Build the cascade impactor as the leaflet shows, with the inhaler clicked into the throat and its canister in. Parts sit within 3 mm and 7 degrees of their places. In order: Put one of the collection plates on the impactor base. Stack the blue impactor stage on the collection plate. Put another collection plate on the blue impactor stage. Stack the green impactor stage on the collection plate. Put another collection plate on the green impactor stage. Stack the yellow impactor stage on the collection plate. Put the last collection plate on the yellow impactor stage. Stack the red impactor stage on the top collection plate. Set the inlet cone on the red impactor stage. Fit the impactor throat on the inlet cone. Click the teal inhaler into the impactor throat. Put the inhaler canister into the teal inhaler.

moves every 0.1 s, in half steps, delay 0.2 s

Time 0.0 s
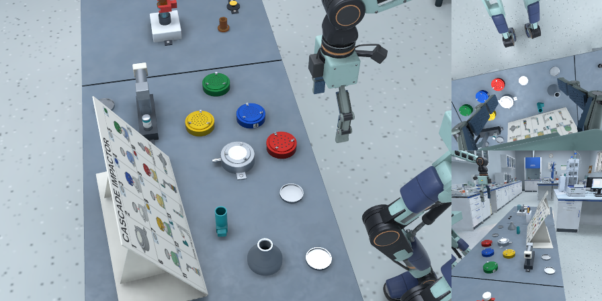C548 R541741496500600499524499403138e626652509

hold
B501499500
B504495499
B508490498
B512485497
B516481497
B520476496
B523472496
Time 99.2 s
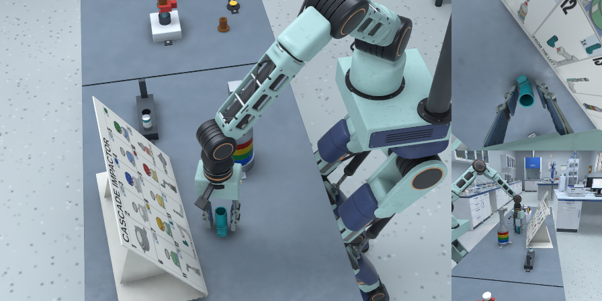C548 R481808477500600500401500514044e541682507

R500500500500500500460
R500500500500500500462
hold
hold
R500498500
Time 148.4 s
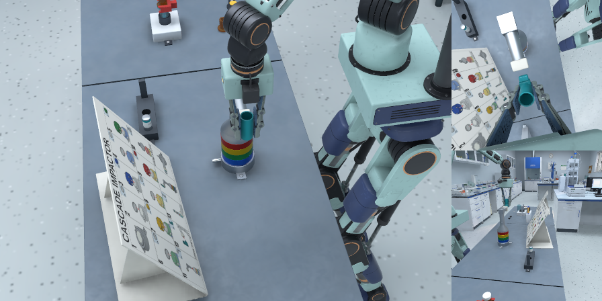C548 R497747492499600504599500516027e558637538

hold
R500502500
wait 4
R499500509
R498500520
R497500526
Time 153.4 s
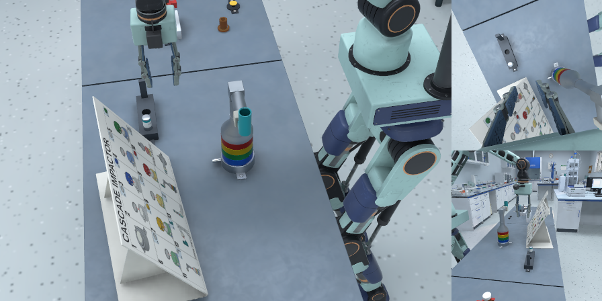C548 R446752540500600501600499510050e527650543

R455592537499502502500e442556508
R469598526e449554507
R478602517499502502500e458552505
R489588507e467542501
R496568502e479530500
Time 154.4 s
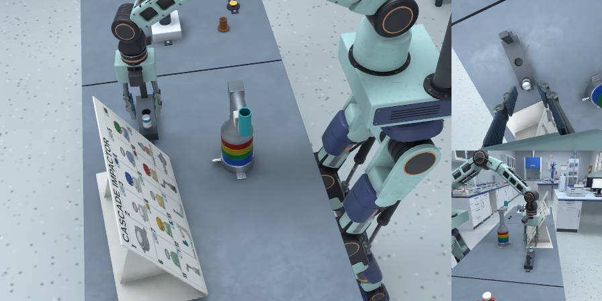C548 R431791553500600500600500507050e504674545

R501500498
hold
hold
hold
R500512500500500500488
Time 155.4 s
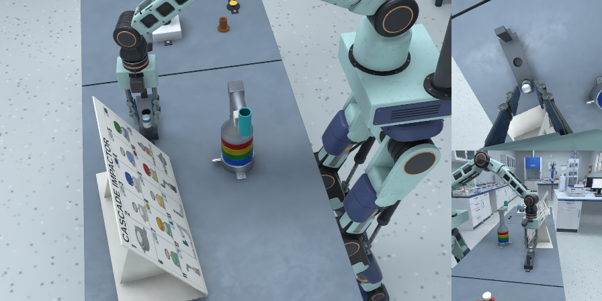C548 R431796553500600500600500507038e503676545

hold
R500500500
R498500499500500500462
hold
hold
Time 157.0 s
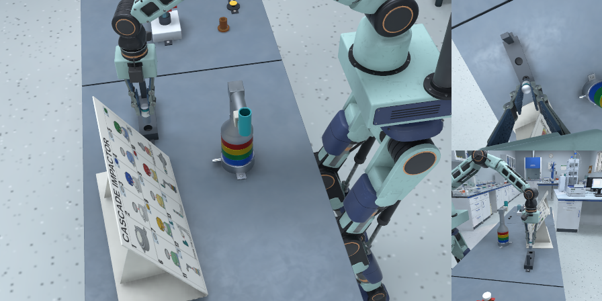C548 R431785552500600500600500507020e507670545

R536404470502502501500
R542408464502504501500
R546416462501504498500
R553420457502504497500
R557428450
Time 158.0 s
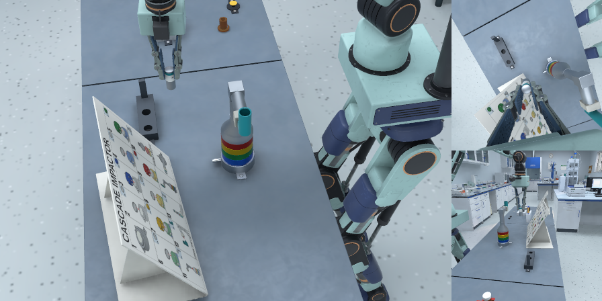C548 R455739532499600502600501501020e539643542

R569448441
R571448442501504498500
R569450441
R570450439500502500500
R570452439500502500500
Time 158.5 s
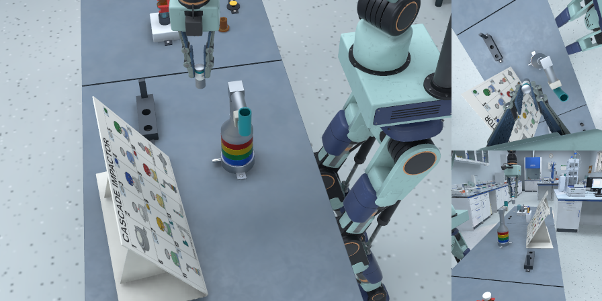C548 R474724516499600504600501498020e555636545

R575460439
R570474439
R548510458
R520538482
R505538496
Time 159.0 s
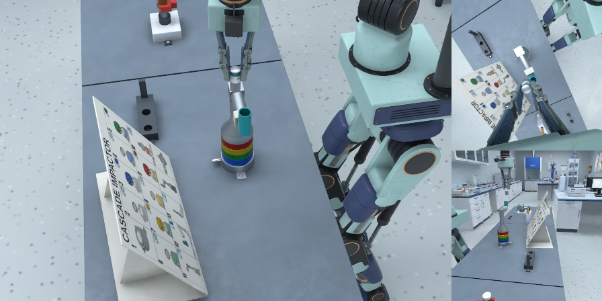C548 R494713499498600504600502497020e565633548

R500524500
R500512500
hold
R500502500
hold
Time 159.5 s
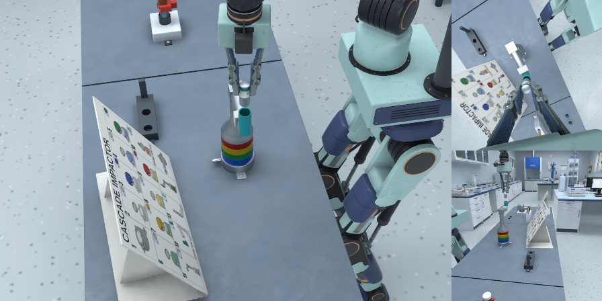C548 R497720497499600504600501497020e565634547

hold
hold
hold
R500512500
R500526500
R502530501
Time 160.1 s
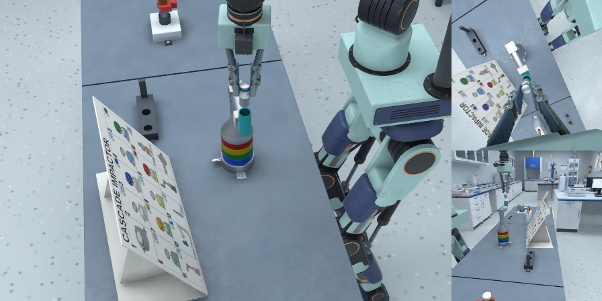C548 R497720497499600504600501497020e565634547

R502528501
R501528503
R499528502
R499528502
R500528500
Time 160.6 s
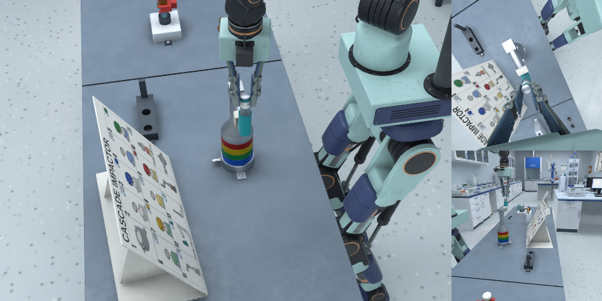C548 R497728497499600504600501497020e564634546

R500524500
R499522502
R501512503
R500504500
hold
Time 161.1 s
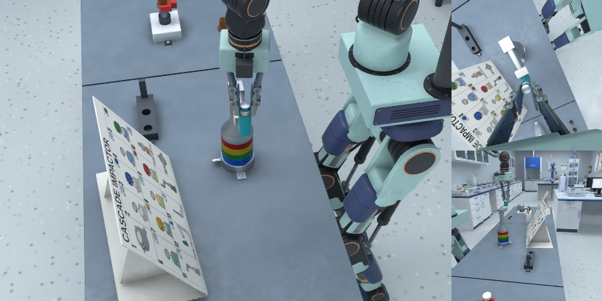C548 R497735497499600504600501497020e562635545

hold
R500500500500500500539
hold
hold
hold
hold
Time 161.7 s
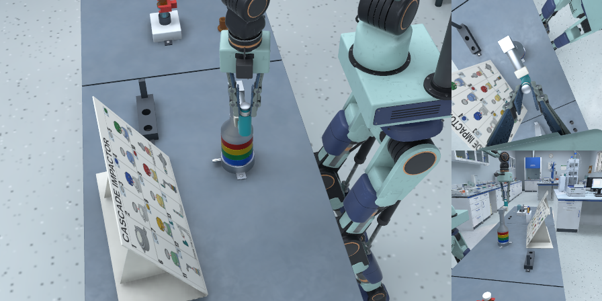C548 R497735497499600504600501496026e562635544

hold
hold
hold
R500492500
R500480500
R503460502
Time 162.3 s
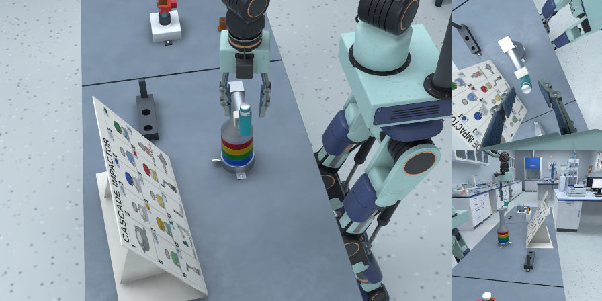C548 R497735497499600504600501496060e562635545

R508438507
R522434518
R543446534
R558466548
R561476550
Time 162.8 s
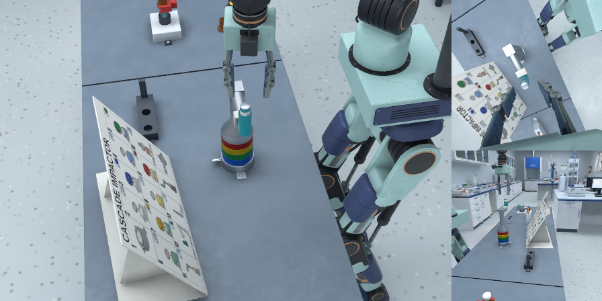C548 R502721501499600504600501497060e569632553

R554484543
R537490531
R520494517
R509498505
R502500501
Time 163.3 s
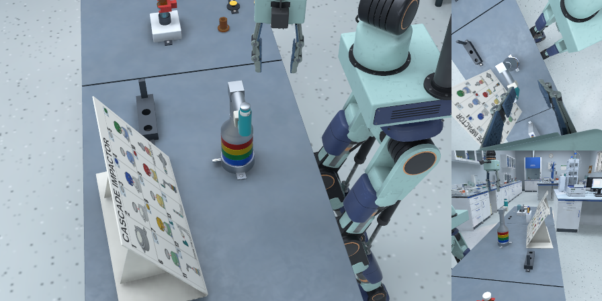C548 R514716511499600503600501497060e579631565

hold
hold
hold
hold
hold
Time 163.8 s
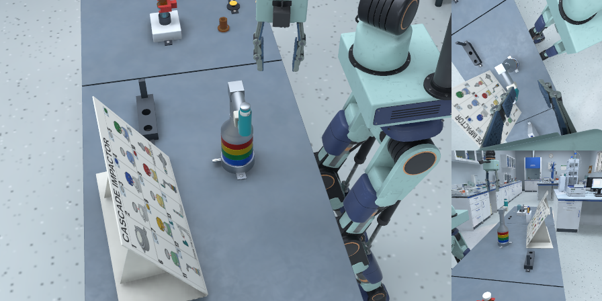C548 R514716511499600504600501497060e579631566

hold
hold
hold
hold
hold
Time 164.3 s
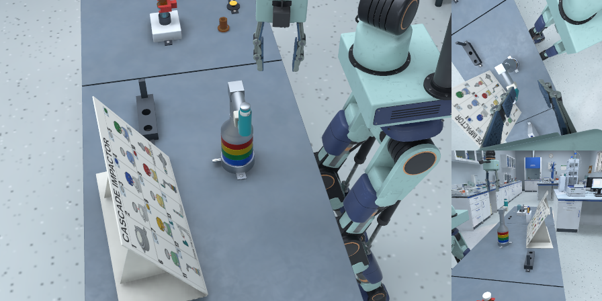C548 R514716511499600504600501497060e579631566

done
